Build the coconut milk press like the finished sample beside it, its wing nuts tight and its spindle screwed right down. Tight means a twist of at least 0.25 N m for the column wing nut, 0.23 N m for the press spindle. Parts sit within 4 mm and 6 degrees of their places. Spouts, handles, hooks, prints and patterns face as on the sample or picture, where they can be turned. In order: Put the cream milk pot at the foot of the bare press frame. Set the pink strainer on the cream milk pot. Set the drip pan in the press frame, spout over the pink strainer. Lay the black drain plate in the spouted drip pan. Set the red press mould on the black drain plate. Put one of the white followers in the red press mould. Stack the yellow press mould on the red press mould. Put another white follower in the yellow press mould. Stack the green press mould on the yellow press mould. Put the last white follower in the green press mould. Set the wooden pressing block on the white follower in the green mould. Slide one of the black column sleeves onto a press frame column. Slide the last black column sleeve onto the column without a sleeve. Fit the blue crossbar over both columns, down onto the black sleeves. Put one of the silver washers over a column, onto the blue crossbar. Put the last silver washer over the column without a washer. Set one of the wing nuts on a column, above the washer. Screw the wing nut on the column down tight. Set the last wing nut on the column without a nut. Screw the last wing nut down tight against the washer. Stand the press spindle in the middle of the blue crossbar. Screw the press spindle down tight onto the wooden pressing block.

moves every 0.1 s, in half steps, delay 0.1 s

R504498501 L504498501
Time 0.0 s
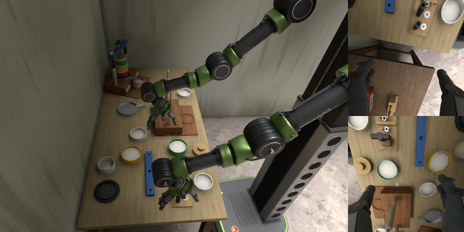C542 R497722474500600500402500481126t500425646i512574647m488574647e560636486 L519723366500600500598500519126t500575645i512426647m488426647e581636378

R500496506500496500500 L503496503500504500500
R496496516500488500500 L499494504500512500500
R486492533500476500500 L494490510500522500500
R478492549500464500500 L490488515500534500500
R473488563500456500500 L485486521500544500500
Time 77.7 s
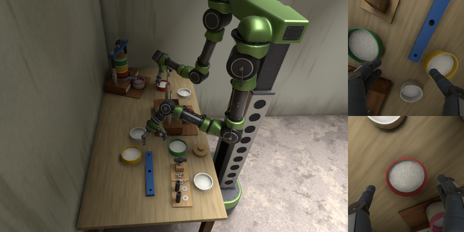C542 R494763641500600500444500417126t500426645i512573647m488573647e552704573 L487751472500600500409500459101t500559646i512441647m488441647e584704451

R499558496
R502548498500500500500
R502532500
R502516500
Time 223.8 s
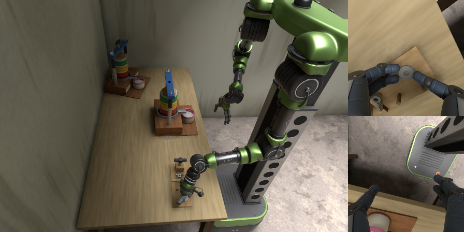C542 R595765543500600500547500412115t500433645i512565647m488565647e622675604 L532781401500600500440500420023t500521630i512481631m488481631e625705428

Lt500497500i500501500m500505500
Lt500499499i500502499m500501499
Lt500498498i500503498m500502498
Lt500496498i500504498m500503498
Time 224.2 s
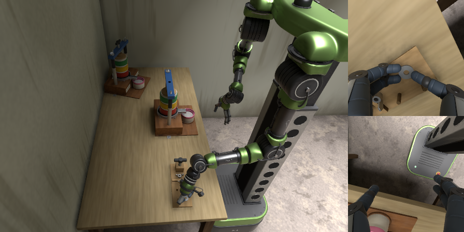C542 R595765543500600500547500412115t500433645i512565647m488565647e622675604 L532781401500600500440500420018t500518629i512483631m488484631e625705428

Lt500496498
L500494498i500504498
L500484498
L498460511
L493430530500504500500
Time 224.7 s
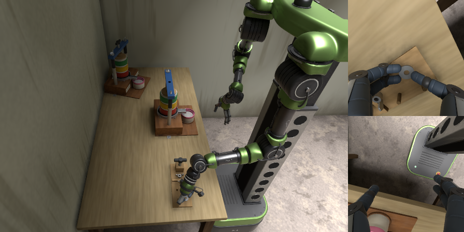C542 R595765543500600500547500412115t500433645i512565647m488565647e622675604 L532780401500600500440500420017t500518629i512483631m488484631e625705428

L488410557500510502500
L482402580500514502500
L479404597500516502500
L477410608500518500500
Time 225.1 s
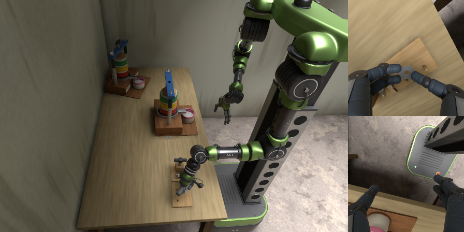C542 R595765543500600500547500412115t500433645i512565647m488565647e622675604 L530768408500600500437499422017t500518629i512483631m488484631e627704428

L475414612502518500500
L476416616502518500500
L476416616502518502500
L476416616502518502500
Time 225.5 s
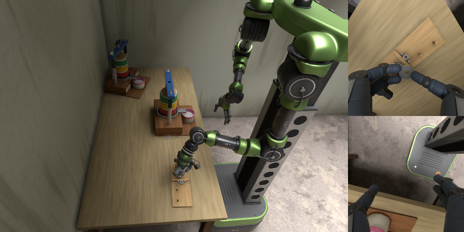C542 R595765543500600500547500412115t500433645i512565647m488565647e622675604 L526754426499600499430499429017t500518629i512483631m488484631e624705426

L474416616502518500500
L474416616502518500500
L474416614500516500500
L476416614500516500500
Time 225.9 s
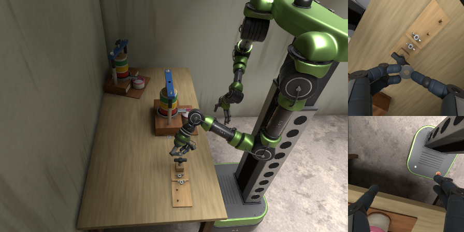C542 R595765543500600500547500412115t500433645i512565647m488565647e622675604 L522741444499600500423499436017t500518629i512483631m488484631e615705428

L476414614500516500500
L476414614502514500500
L474414614502514500500
L474414612502514500500
